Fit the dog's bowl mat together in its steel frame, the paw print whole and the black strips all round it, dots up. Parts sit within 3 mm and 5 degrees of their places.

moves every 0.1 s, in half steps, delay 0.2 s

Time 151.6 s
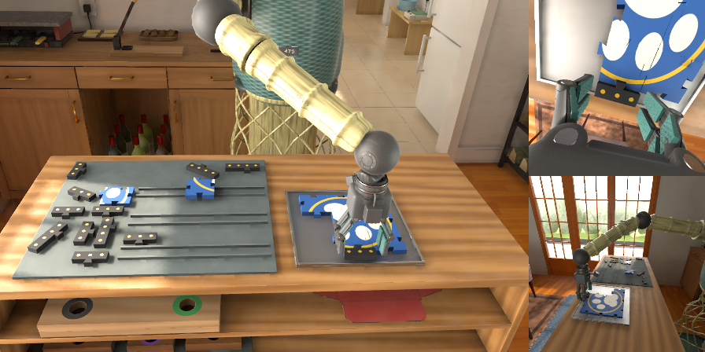C532 R558668448501600498600499503082e475568526

hold
R502500501500500500460
R500500500500500500460
R500500500500500500460
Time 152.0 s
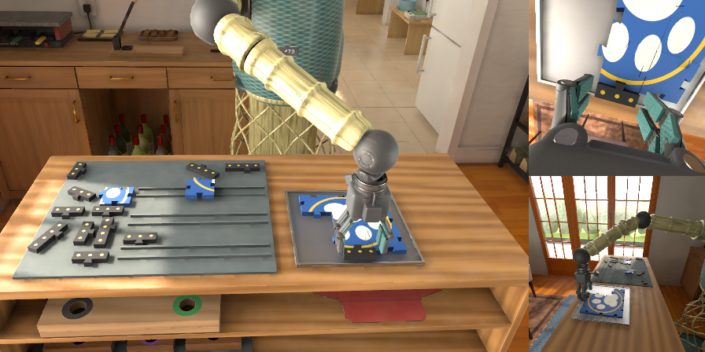C532 R558668449501600499600499503081e474568526

R500500500500500500460
R502500501500500500471
hold
hold
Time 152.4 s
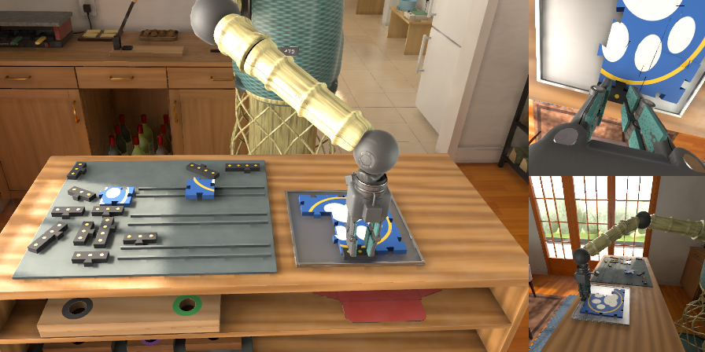C532 R558668449501600499600499503013e474568526

R499502502
R499506502
R500512503
R500516503
R502516501
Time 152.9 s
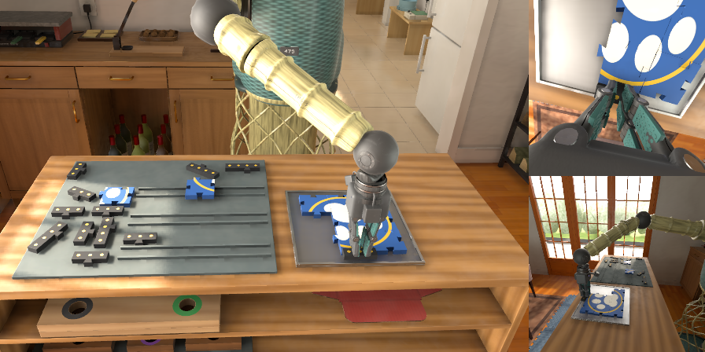C532 R558669449501600499600499503013e474569526

R500520503502500501500e503520497
R499522502
R499522502
hold
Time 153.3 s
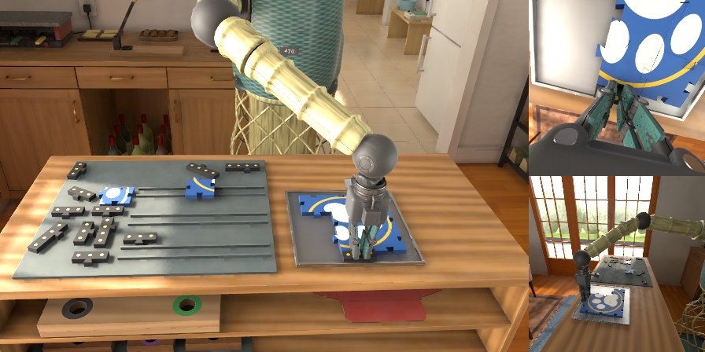C532 R558671449501600499600499503012e474571525

hold
R500518500
R500520500
R500522500
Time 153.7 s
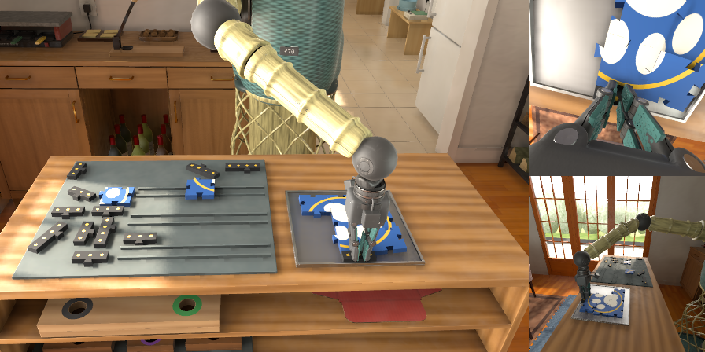C532 R558671449501600499600499503012e474571525

R500524500
hold
hold
R499518502
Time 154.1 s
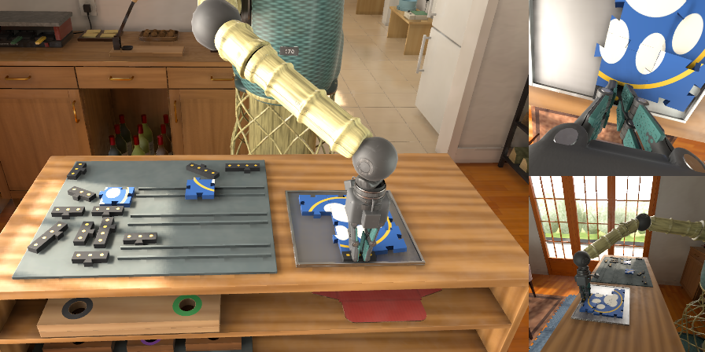C532 R558671449501600500600499503012e475572525

R499512502
R499506502
R500500500499500502540
R500494500499500502540
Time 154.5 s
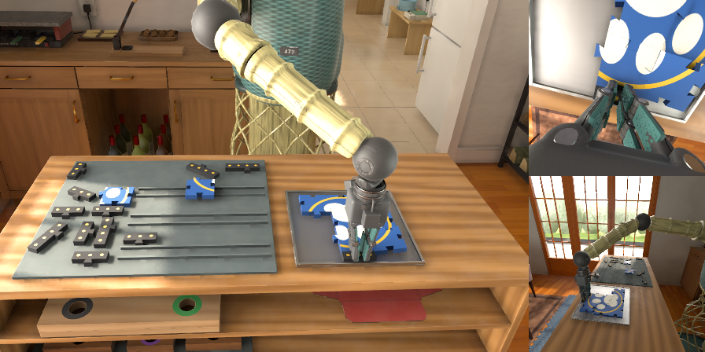C532 R558671449501600499600499503012e475571525

R502486501500500500540
R502480501500498500537
R502474501500494500500
R502474504500482500500e492492501
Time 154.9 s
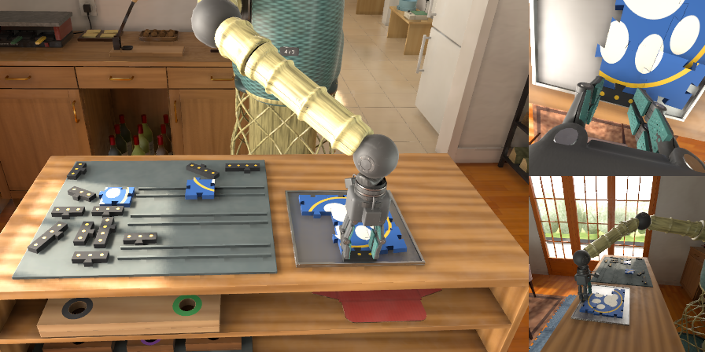C532 R558669449501600499600499503065e475569526

R503478505500472500500
R506486508500466500500
R509490511500462500500
R511496512500460500500
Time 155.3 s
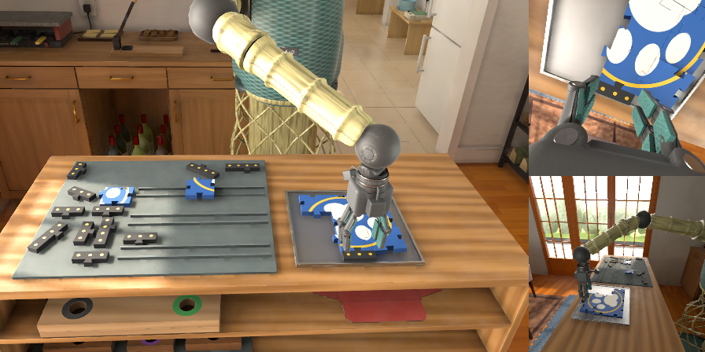C532 R558664450501600499598499522066e473567526

R511500512500462500500e496508499
R510502513500462500500
R511502512500462500500
R511498512500462500500
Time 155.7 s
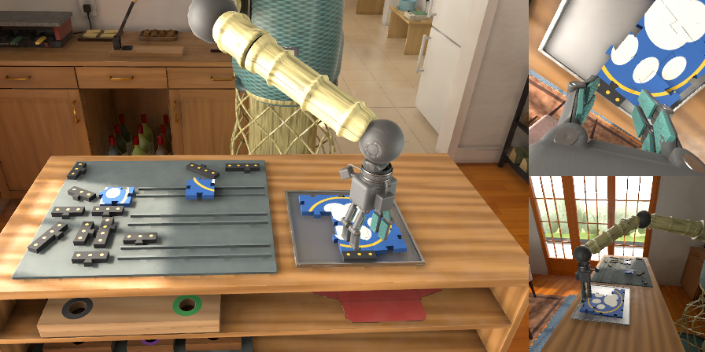C532 R561664453501600499587500550066e472568526

R510498513500462500500
R510500513500462500500e496506499
R511500512500462500500e496510499
R509500511500462500500e498508499
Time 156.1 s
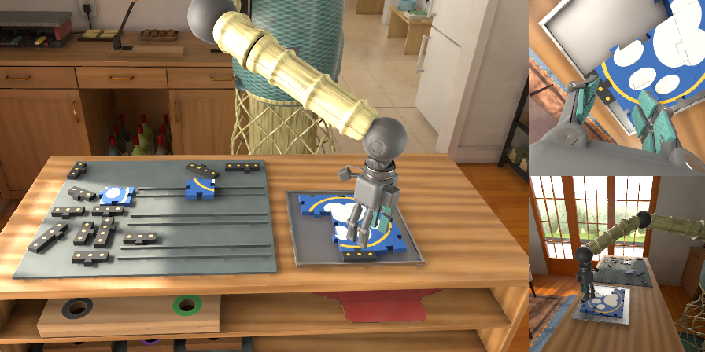C532 R563664456501600499568500573066e472568526

R509500511500464500500e500502500
R510500513500462500500e498506499
R510500513500462500500
R508502509500462500500
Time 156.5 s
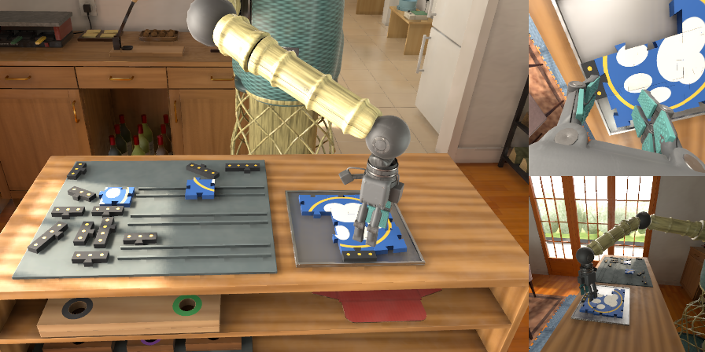C532 R565664458501600499544501590066e472569525

R509502508500462500500
R506506508500462500500
R505510507500464500500e496514499
R503510505500468500500e497516497
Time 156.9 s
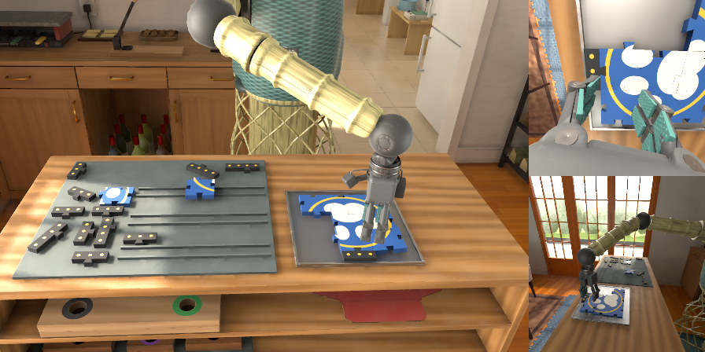C532 R567664460501600499516501599066e472570525

R505510504500474500500
R503506503500484500500
R502504501
R500502500500498500500
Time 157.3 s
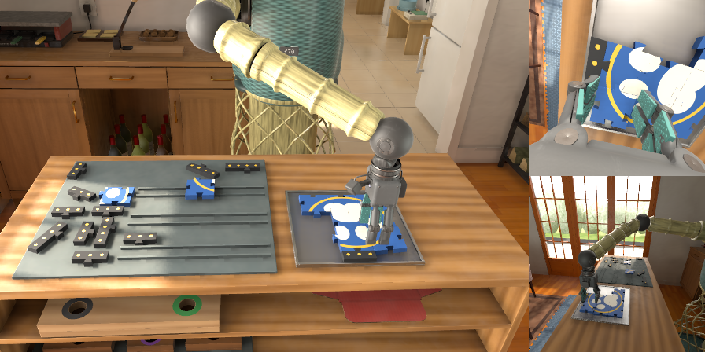C532 R568667461501600499497501600066e472573525

R500504500
R502510501
R502518501
R500524500
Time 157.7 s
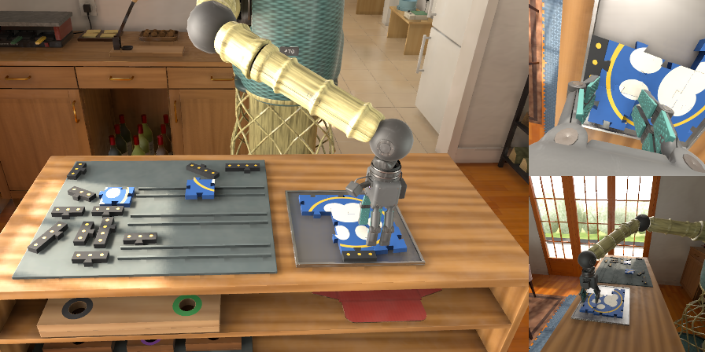C532 R568668461501600499496501600066e472573525

R500526500
R499520502
R499514502
R499516502500500500497
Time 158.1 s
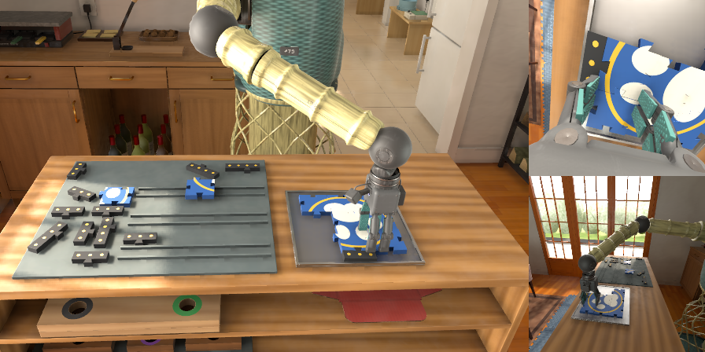C532 R568672461501600499496501600066e473575525

Re496516499
R500516500
R499518502
hold
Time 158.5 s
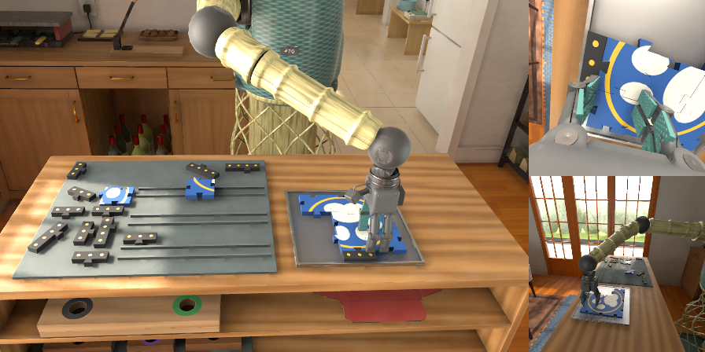C532 R568672461501600498496502600066e473576525

hold
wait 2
R499508502
R499500502502500501517
R499490502
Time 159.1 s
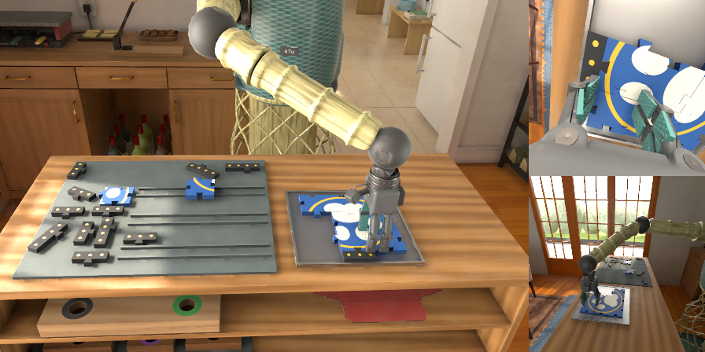C532 R568672461501600499496501600065e473576525

R499478502
R497464500500502500500
R492460501500506500500
R473464504500512500500e470478501
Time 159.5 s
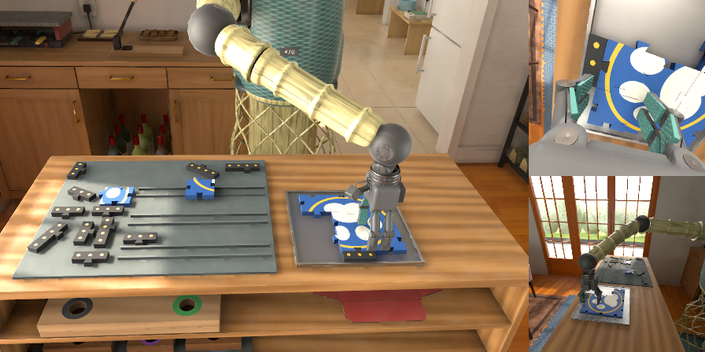C532 R567668461501600499496501600083e472573525

R452468507500518500500
R427478509500524500500
R410486513500526500500e416474510
R402494514501526498500
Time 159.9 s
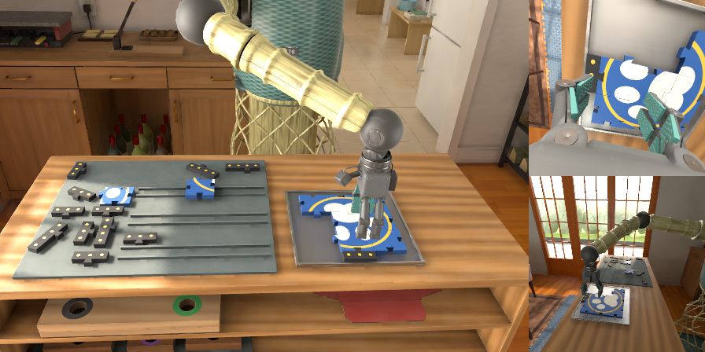C532 R557661462501600498509501600083e462566526

R396498514503526500500
R395500513502526501500e411480521
R396500514502526501500e411484524
R395500516502526501500e411486527
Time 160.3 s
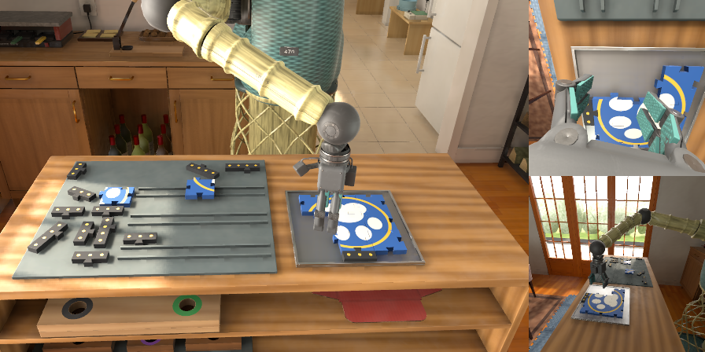C532 R535660465501600499529501596083e442561530

R395498513500526500500e414484530
R396502514500524500500e417488532
R399500514502524501500e421490535
R396500514502526501500e425490536
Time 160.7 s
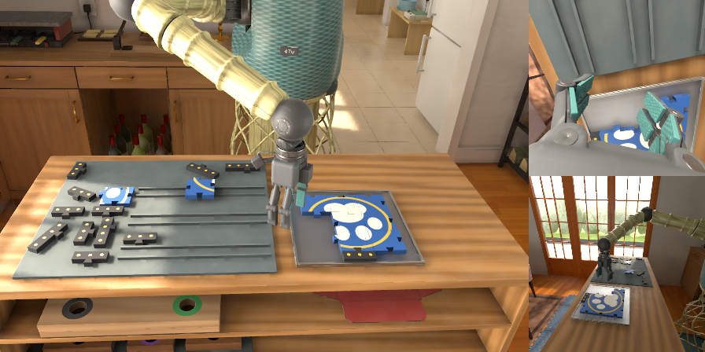C532 R512660468501600498547501588083e422558536

R396500514502526501500e428490538
R396500514502526501500e428492541
R397500513500526500500e430494543
R397500513500526500500e430496545
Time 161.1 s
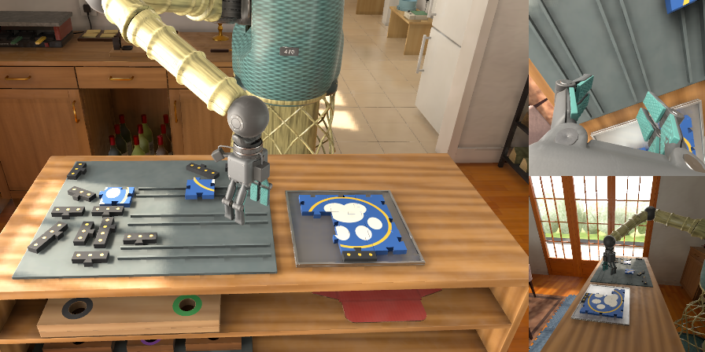C532 R489661471501600499563501577083e406556545

R396500514502526501500e434498546
R398498515502526501500e436500548
R399498514502526501500e436502551
R397500513500524500500
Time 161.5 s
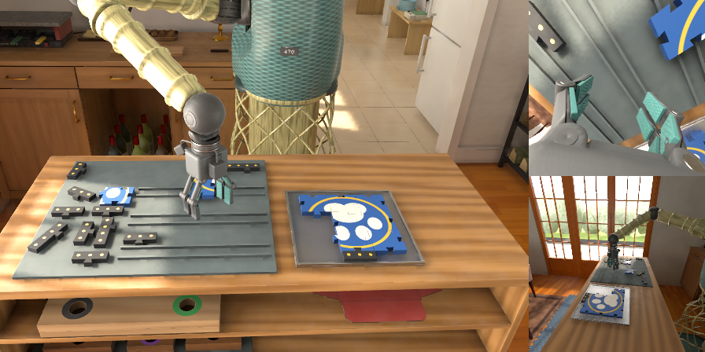C532 R466660474501600499578500563083e390555556

R396500514500524500500
R398500515502526501500e446506551
R402500514502526501500e449510551
R403500512500526500500e454504551
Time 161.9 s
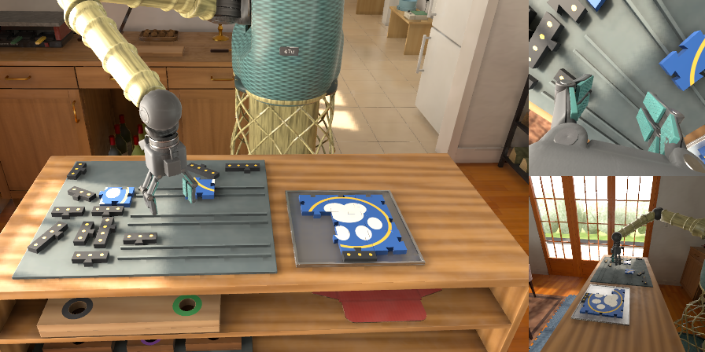C532 R443660477501600499588500547083e377556567

R409500512499526502500e459504549
R417502511500526503500e465508541
R426508510502526501500e472510534
R437514509502526501500e478510526
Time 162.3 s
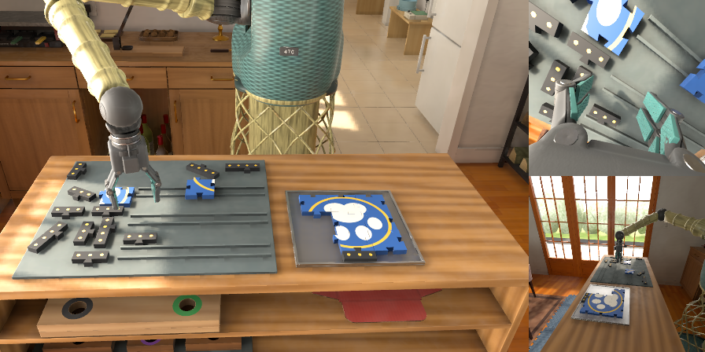C532 R422661480500600498596500528083e368558578

R447520507500524500500
R459522505500520500500
R471522504499518502500
R482518503499512502500
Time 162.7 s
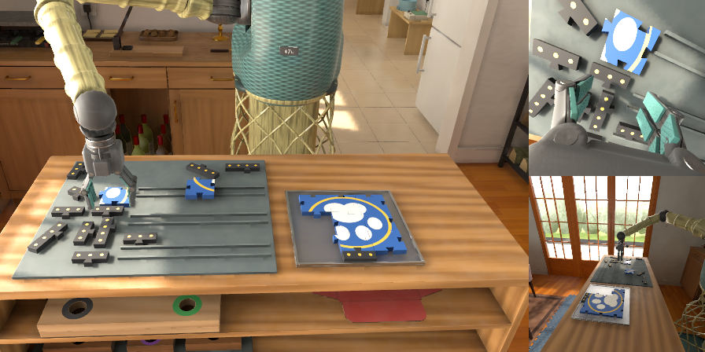C532 R410665481501600499599499511083e364560583

R489512504
hold
R499502502
hold
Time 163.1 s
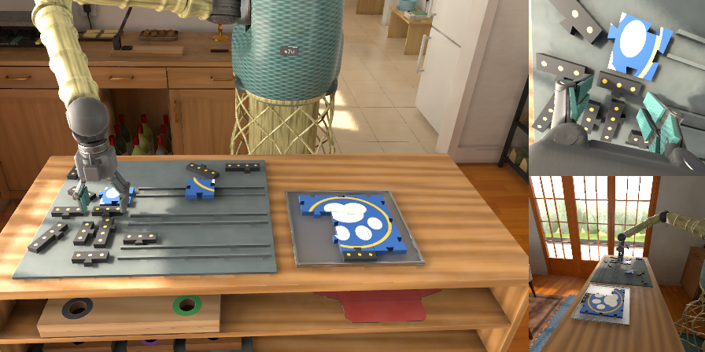C532 R406668482500600498600500505083e363561583

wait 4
R503498500
hold
hold
R502498501
hold
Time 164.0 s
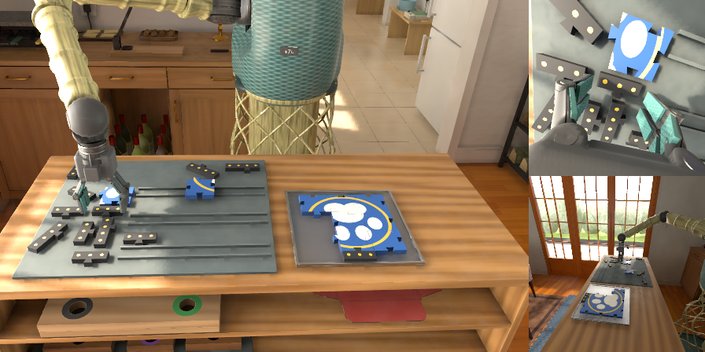C532 R407668482500600498600500505083e363561583

hold
R502504501502502501500
R502510501
R502514501
R502516501
R502514501
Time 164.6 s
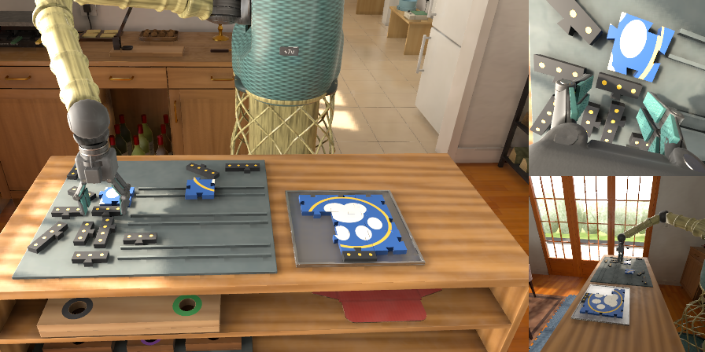C532 R407670482500600499600500505083e363562582

R502510501e497512500
Re497512500
R500502500
hold
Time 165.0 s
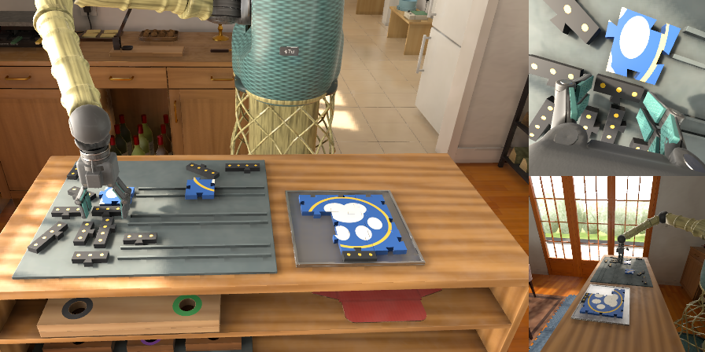C532 R407673482500600499600500505083e363564582

R503498500500500500481
hold
hold
hold
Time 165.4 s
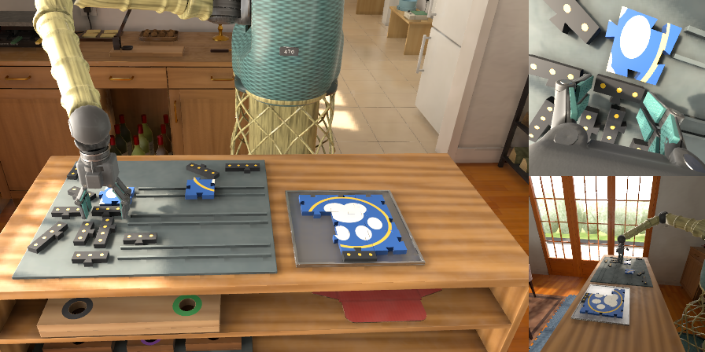C532 R407673482500600499600500505074e363564582

hold
hold
hold
R500502500500500500490
hold
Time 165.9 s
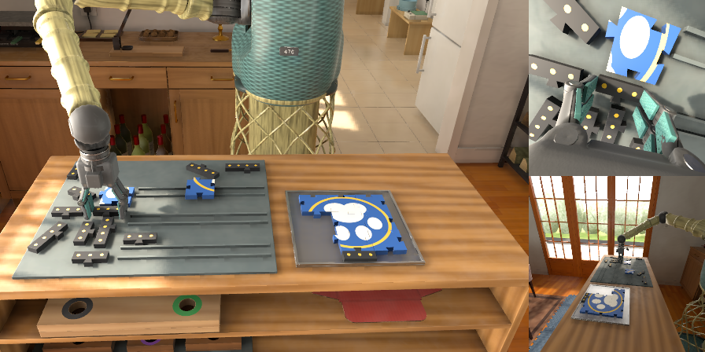C532 R407673482500600499600500505070e363564582

hold
hold
hold
R502492501
R502480501
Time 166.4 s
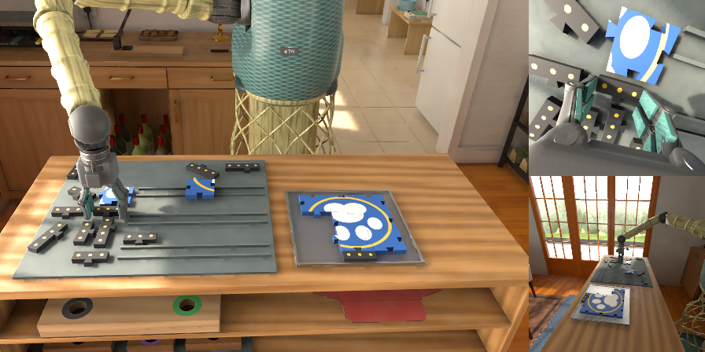C532 R407673482500600499600500505069e363564582

R504464501
R510456501
R529458503
R549468507
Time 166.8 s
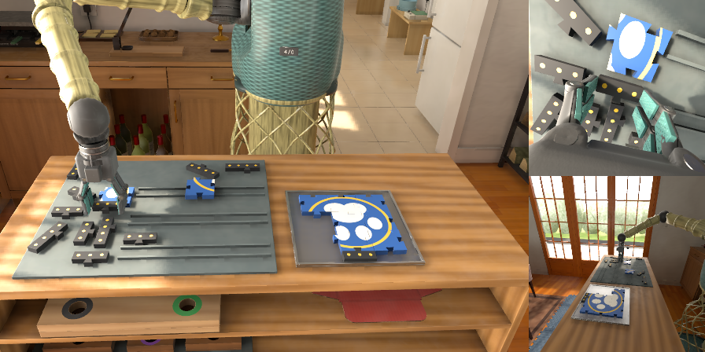C532 R407666482500600499600500505069e363561584

R572476511e512484489
R591484517e518488479
R599492519e526486470
R602498519e531486463
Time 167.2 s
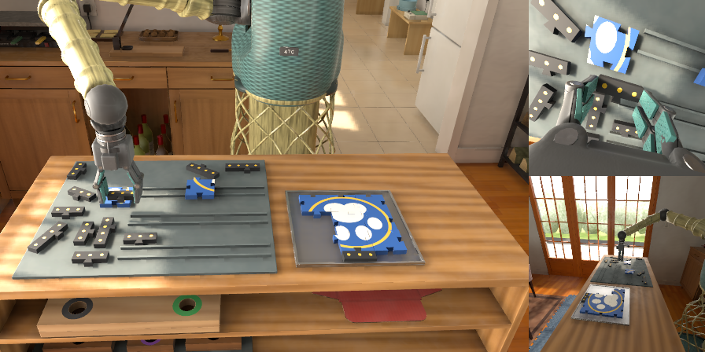C532 R422661485500600499600500504069e366557581

R604500517e535484462
R606498517e541484458
R608498518e546482455
R606498517e546486455
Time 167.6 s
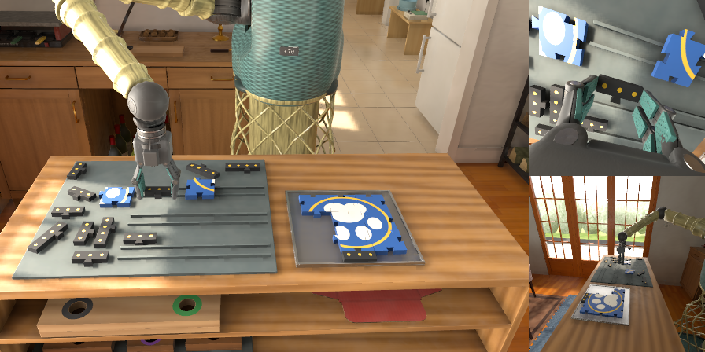C532 R445661488500600499600500505069e374553572

R604498517e549488455
R604500520e550488456
R604498517e557486454
R605498516e560488454
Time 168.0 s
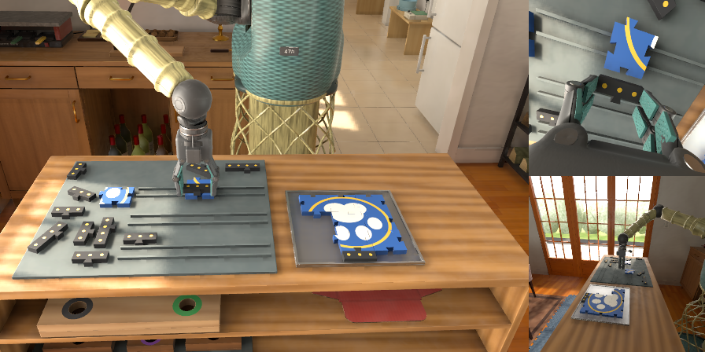C532 R468661492500600499600500504069e385550562

R605498518e563492454
R605500518e567492455
R604500517498502499500e570492457
R604500517e572494459
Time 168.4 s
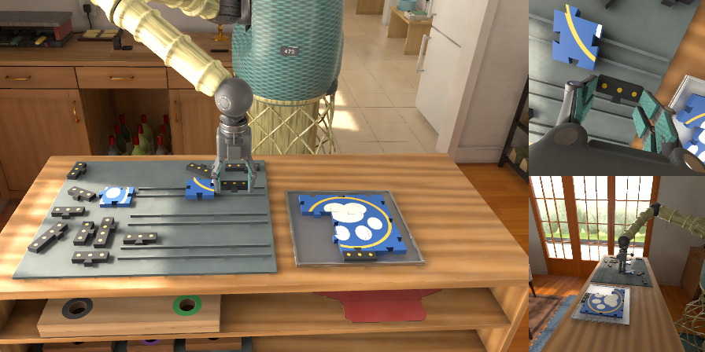C532 R491660496500600499600500505069e400547551

R604498517e573496460
R604498517e576496463
R604500517e581498464
R602498516e581500466
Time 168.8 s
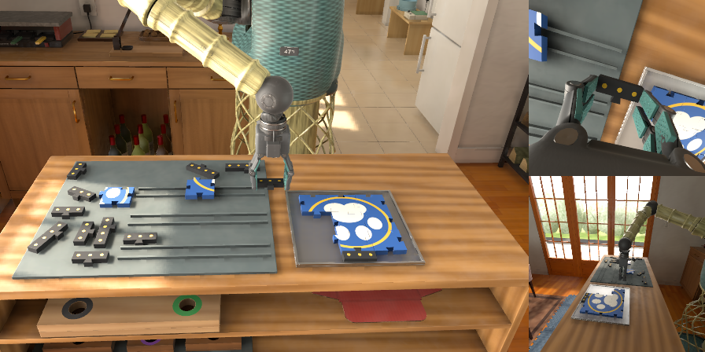C532 R514660500500600499600500504069e417546542

R598498518e577500471
R592500515e573500476
R583504513e569508477
R575508514
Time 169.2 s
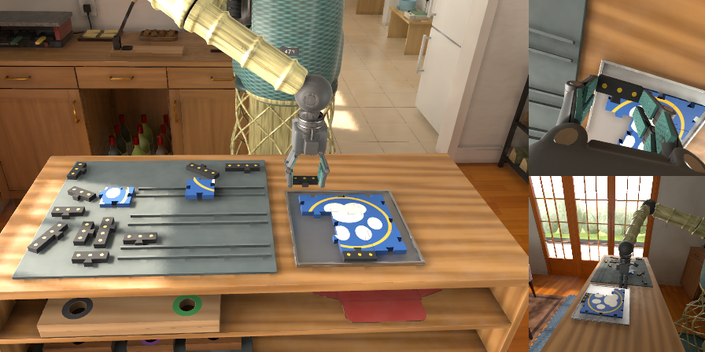C532 R536660504500600499600500504069e435546536

R565516510
R555522510e550516485
R543526508e537522487
R532526506
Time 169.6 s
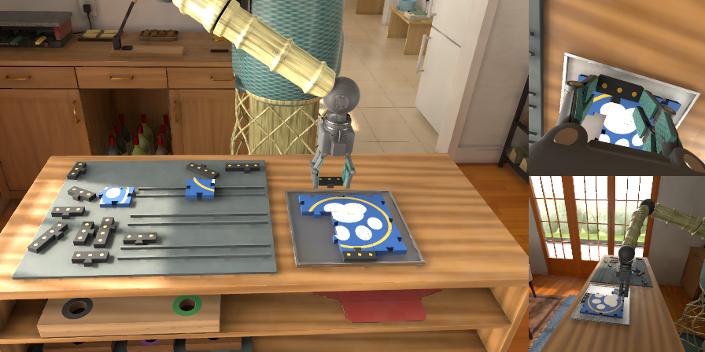C532 R551664506500600499600500504069e448548532

R520520504
R514514502
R507508501
R503504500
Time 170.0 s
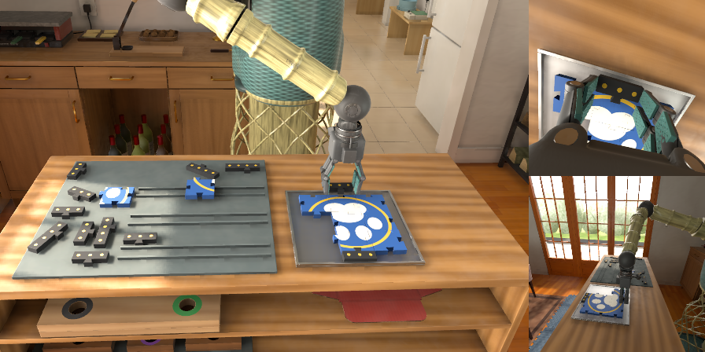C532 R556668507501600499600499504069e454551530

hold
hold
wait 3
R497500500
hold
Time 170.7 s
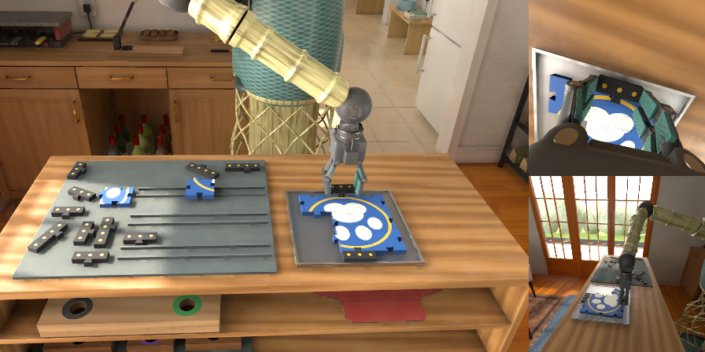C532 R557669507501600499600499504069e454551530

R500500500
hold
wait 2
R500502500
R500506500
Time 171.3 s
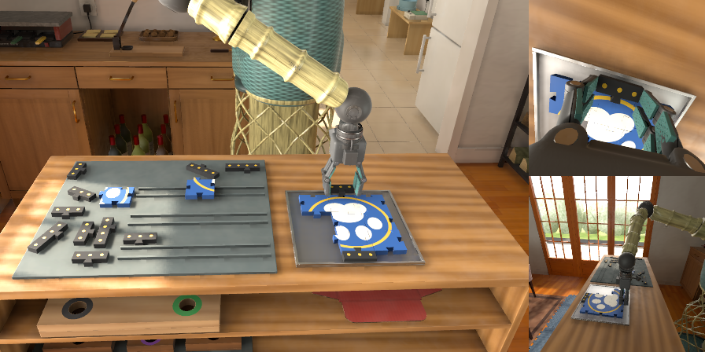C532 R556669507501600499600499504069e454551530

R500508500
R500508500
R500506500
R500506500
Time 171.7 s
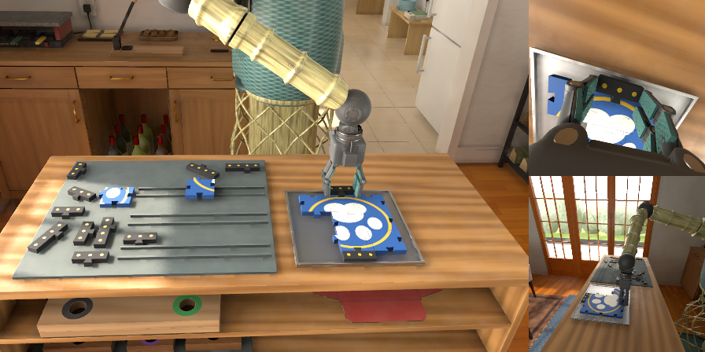C532 R556671507501600499600499504069e455552530

hold
R502506501
R502506501
hold
hold
